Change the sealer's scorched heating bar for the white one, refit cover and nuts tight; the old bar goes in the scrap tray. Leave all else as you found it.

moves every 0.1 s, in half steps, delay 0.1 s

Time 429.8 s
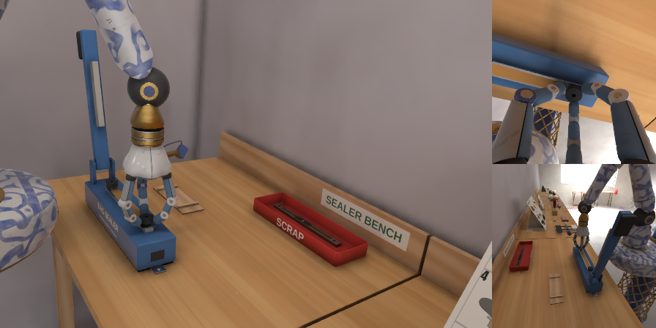C520 R460602443500600500547499412030t500476646i519511646m480511647e417470432

R500500500500392502500m499501500
R500498500500392500500
R500498500502390500500
R500500500502392502500
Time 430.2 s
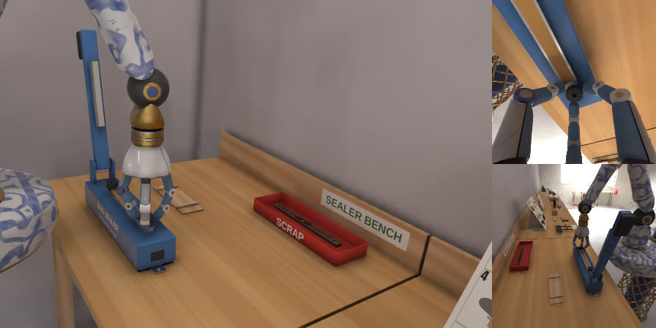C520 R460602443500600500597500475033t500475646i521512646m479512647e419470426

R500500500500392502500
R500500500500392500500
R500500500502392500500
R500500500502392502500
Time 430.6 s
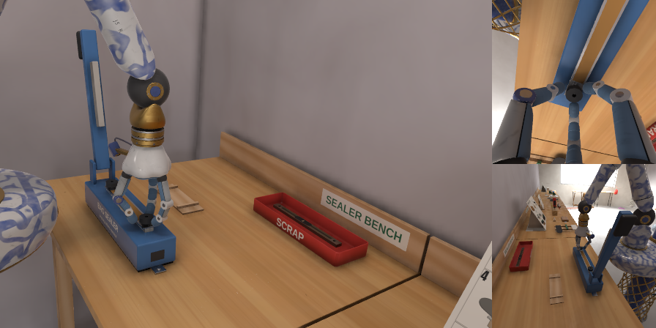C520 R460602443500600500584500554033t500475646i521512646m478513647e421471422

R500500500500392500500
R500500500500392500500e511504470
R500500500500392500500
R500500500502392500500
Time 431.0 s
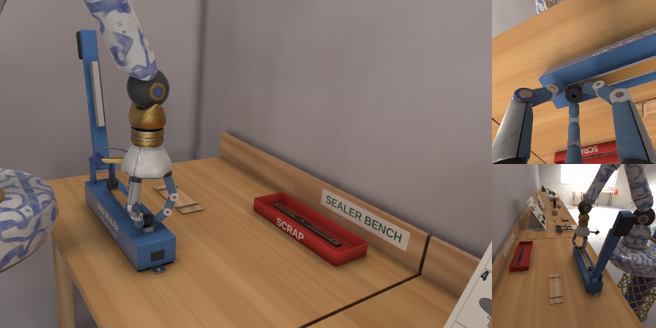C520 R460602443500600500518500598033t500475646i521512646m478513647e423472416

R500500500502392500500
R500498500500394500500
R500500500500392500500
R500500500500392500500
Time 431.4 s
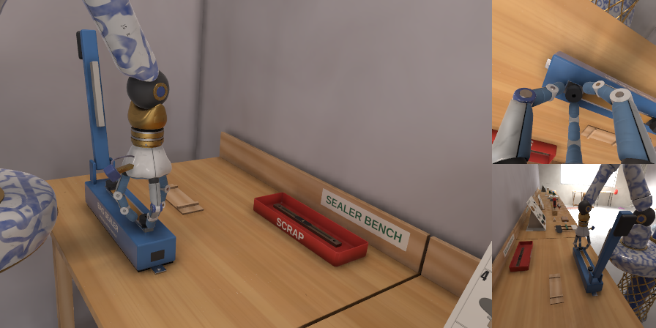C520 R460602443500600500441500581033t500475646i521512646m478513647e426473409

R500500500500392500500
R500500500500392500500
R500502500502400500500
R500502500500438500500
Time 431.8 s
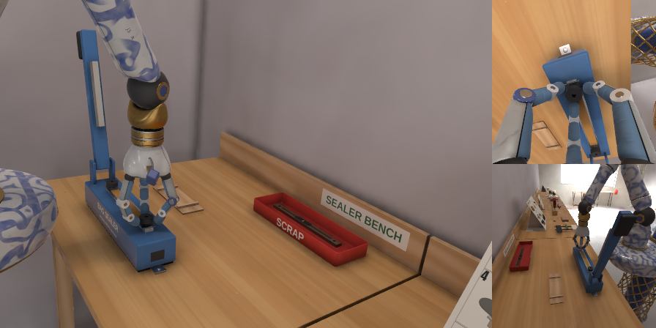C520 R460602443500600500401500511033t500475646i521512646m478513647e429476403

R500500500500478500500
hold
hold
hold
